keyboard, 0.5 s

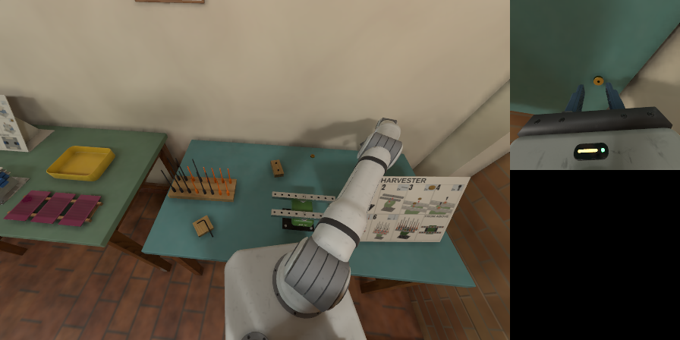R 644 752 691, 24 97 9, -36 0 93, 40. Base. Camera 808, 0 79 62, 100 0 0

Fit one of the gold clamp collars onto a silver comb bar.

> d9 f35 w9 i2 l5
